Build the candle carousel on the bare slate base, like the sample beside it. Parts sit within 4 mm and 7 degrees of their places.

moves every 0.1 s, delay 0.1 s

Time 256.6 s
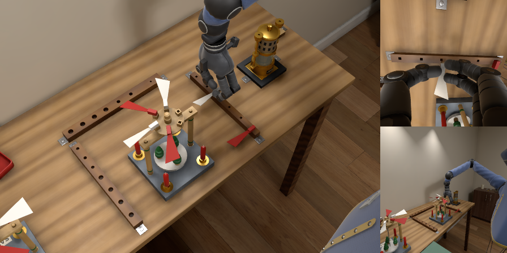C557 R516764456507600495566491425003t500485659i515510660m485511661e606638495

R503462476499473500500t500505497i500495497e501473485
R504460465499468500500t500504498i500496498m500496498e498471481
R503459460499465500500e495468477
R501460460499464500500e495468476
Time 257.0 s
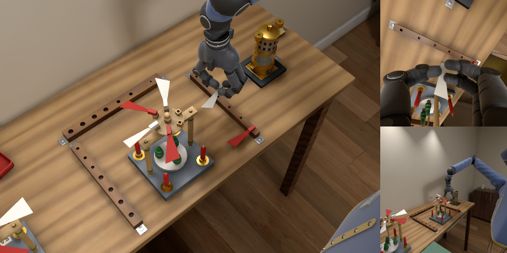C557 R517748446509600497591491459003t500485659i515510660m485511661e607627488

R499460461499465500500t500503499m500497498e493469474
R497461461499465499500e492470473
R493463461499465499500i500497498e489471471
R488465462498465499500e487473469
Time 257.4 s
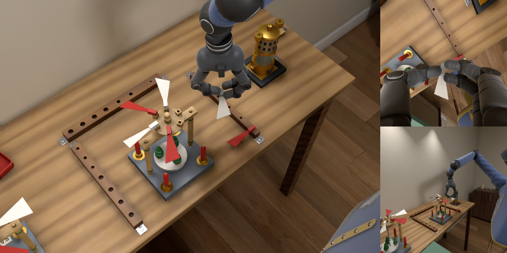C557 R517732429509600502599490511003t500485659i515510660m485511661e604612476

R482466463498464499500
R477469465499465499500
R469472466499465499500
R463475468499465499500e472479458
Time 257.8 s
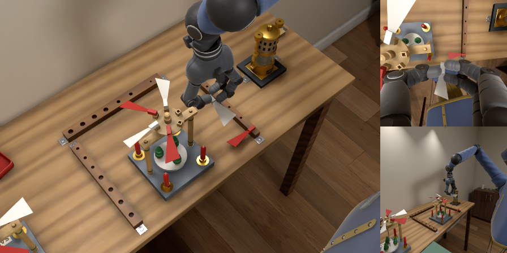C557 R508718414509599505580489559003t500485659i515510660m485511661e597600461

R462481471500465499500
R467488474500467500500
R479504483500475500500
R492516494500484500500
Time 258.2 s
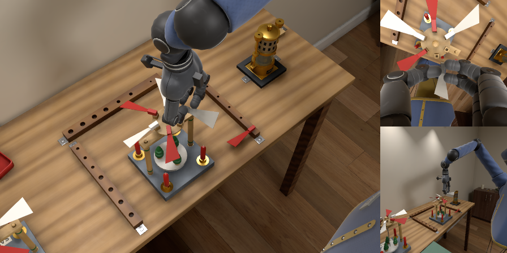C557 R493712402508599510542488590003t500485659i515510660m485511661e585592443

R499515499
R500505499499498501500
hold
hold
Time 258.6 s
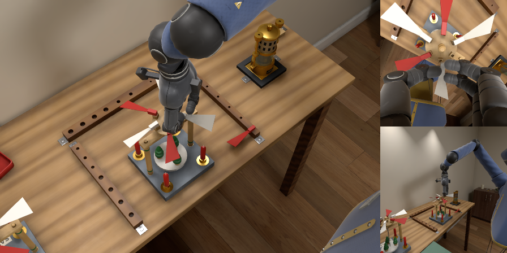C557 R492717402507599510532489594003t500485659i515510660m485511661e582594442

hold
hold
R501502498499503503500
R501504496499505506500
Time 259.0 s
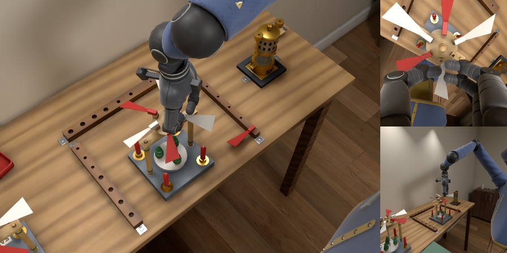C557 R492717402506599509533489594003t500485659i515510660m485511661e582594442

R501503497499503505500
R501502497
hold
hold
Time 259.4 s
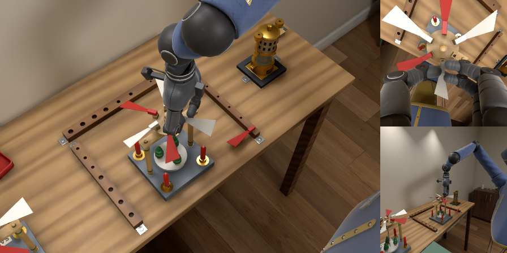C557 R493719401501600508537492593003t500485659i515510660m485511661e584596447

hold
hold
hold
R500499499
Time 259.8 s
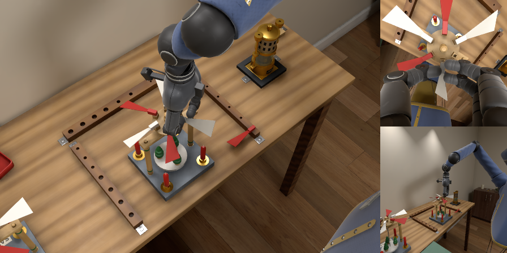C557 R493719401501600508537492593003t500485659i515510660m485510660e584596447

R500498499498500501500
R500497499496500502500
R501495500493500503500
R501495500490500504500
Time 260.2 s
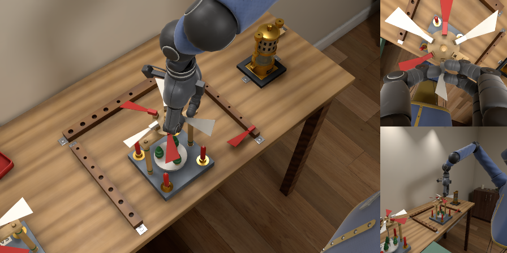C557 R492718401499600504537497593003t500485659i515510660m485510660e586597450

R501497500489500503500
R501499500491500503500
R500500499495501502500e510510516
hold
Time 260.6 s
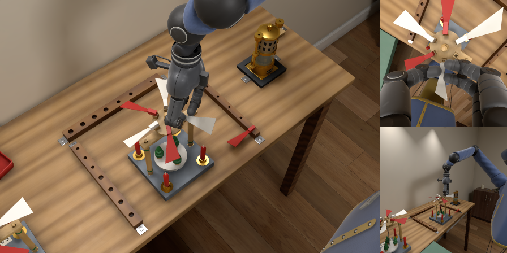C557 R493717402494599490537511592003t500485659i515510660m485510660e593603462

R500499497499500500500
hold
hold
hold
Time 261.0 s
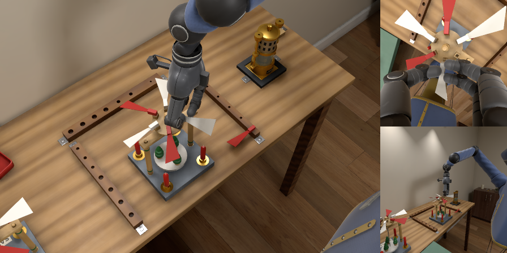C557 R493718401494599489537513592003t500485659i515510660m485510660e594605464

R500500499
R499501499
R499501499
R500501499
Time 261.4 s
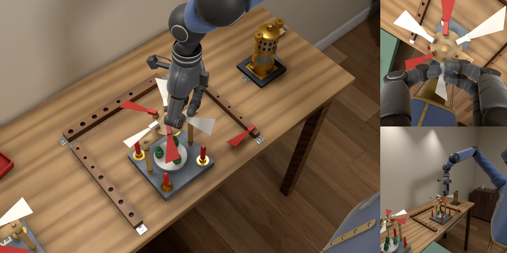C557 R492718402494599489537513592003t500485659i515510660m485510660e594605464

hold
hold
R500499498
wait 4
R501499498
hold
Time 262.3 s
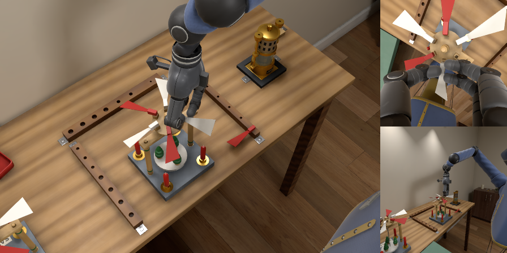C557 R492719402494599489537513592003t500485659i515510660m485510660e593605464

R500499498
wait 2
R500499498
R500500498
R500502498t500504498i500498500
R500503498
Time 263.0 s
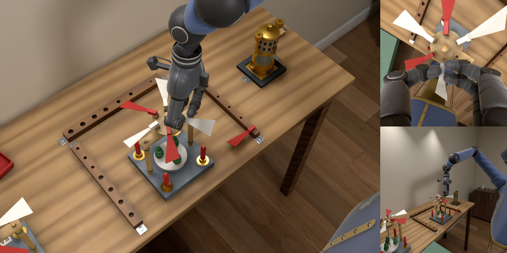C557 R493719402494599489537513592003t500485659i515510660m485510660e593605464

R500504498
R501505498
R501506498
R501505499
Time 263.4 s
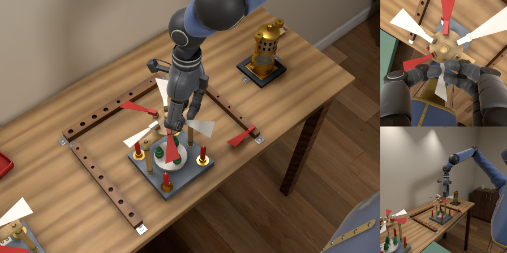C557 R493721401494599489537513592003t500485659i515510661m485510660e592606465

R500503499
hold
R500500498
hold
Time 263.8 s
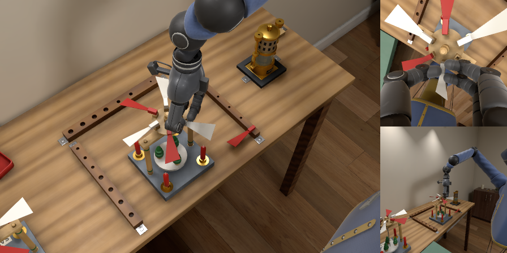C557 R493723402494599489537513592003t500485659i515510661m485511660e592607466

hold
hold
hold
hold
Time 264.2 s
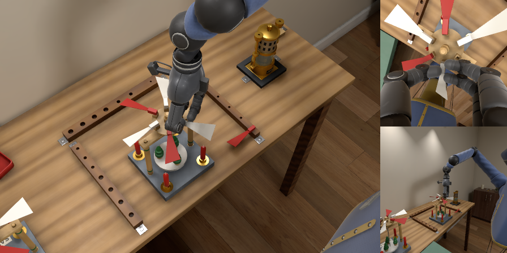C557 R493723401494599489537513592003t500485659i515510661m485511660e592607466

hold
hold
hold
hold
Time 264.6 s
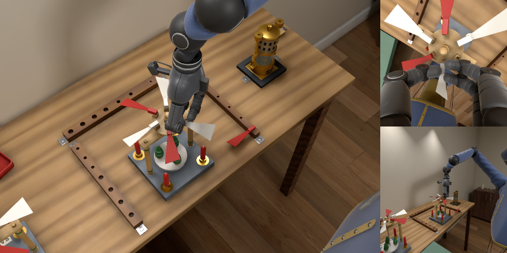C557 R493723401494599489537513592003t500485659i515510661m485511660e592607466

hold
hold
hold
hold
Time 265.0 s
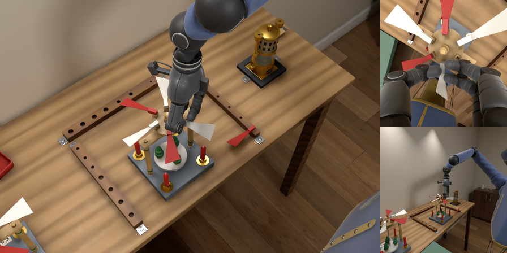C557 R493723401494599489537513592003t500485659i515510661m485511660e592607466

hold
Rt500503498i500497498m500498499
hold
hold
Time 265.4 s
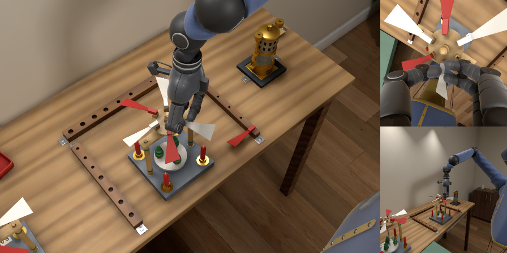C557 R493723401494599489537513592003t500485659i515510661m485511660e592607466

hold
hold
hold
hold
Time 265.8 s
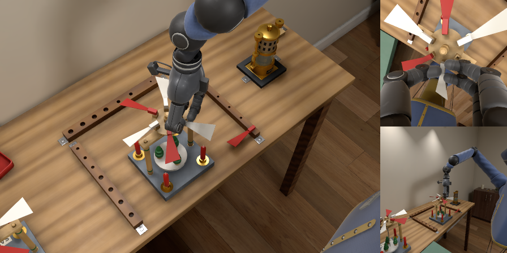C557 R493723401494599489537513592003t500485659i515510661m485511660e592607466

hold
hold
hold
hold
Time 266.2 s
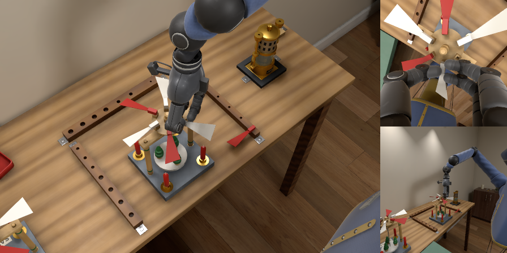C557 R493723401494599489537513592003t500485659i515510661m485511660e592607466

hold
hold
hold
hold
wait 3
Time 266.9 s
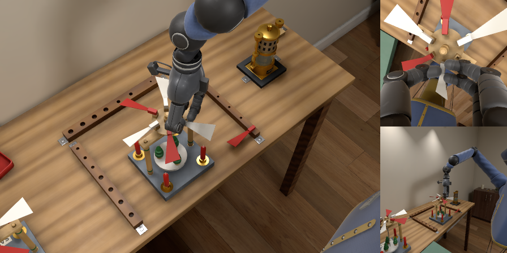C557 R493723401494599489537513592003t500485659i515510661m485511660e592607466

hold
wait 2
Rt500502499i500498499m500499499
Rt500501500i500499500m500499500
Rt500499500i500501500m500501500
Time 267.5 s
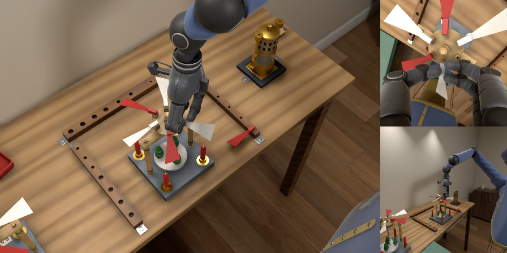C557 R493723401494599489537513592003t500485659i515510661m485511660e592607466

Rt500497500i500503500m500503500
Rt500495500i500505500m500505500
Rt500493500i500508500m500508500
Rt500492500i500511500m500511500
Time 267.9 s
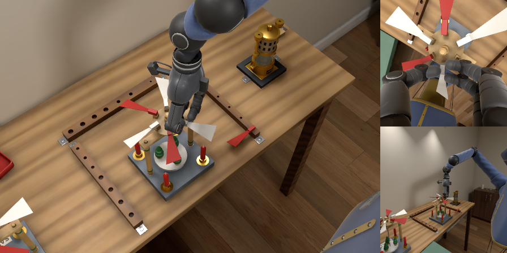C557 R493723401494599489537513592008t500482659i515513661m485513660e592607466

hold
hold
hold
hold
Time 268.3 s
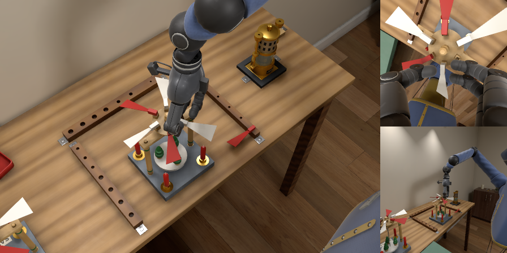C557 R493723401494599489537513592026t500475659i515523661m485523661e592607466

hold
R501494499501501500500
R501481500501505500500
R505471506501511500500e516488496
R514469520502521499500
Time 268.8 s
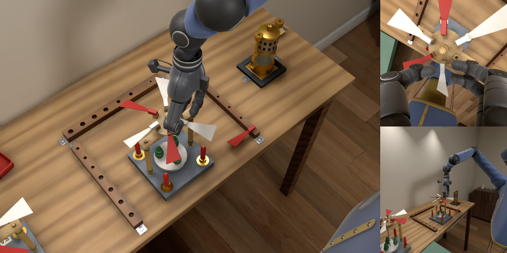C557 R493720402494599489540512591027t500474659i515524661m485524661e593606465

R522475533503529498500
R527485538503533497500
R529495537503534497500e529502512
R530506531503535496500e524505512
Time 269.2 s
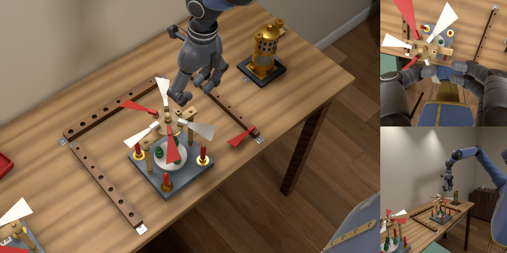C557 R501709414492600495572509569027t500474659i515524661m485524661e606602468

R531515524502535496500e518509514
R531524517502534495500
R531532513502534495500
R529540507501533496500
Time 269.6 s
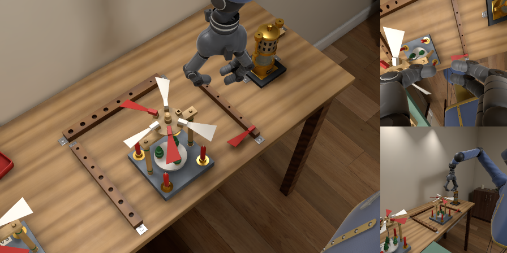C557 R514715426496600500597504525027t500474659i515524661m485524661e615606474

R529545503501532496500e500524520
R527546499500530496500e497523518
R527547497500530496500e496526520
R527547497499529496500e497530522
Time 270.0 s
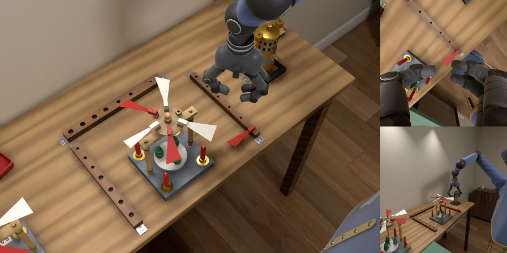C557 R526734429502600501597498478027t500474659i515524661m485524661e615615482

R526547497499528497500e499533523
R524547497499528497500e500534523
R521545497498526497500e499534520
R512539498499520498500e497530517
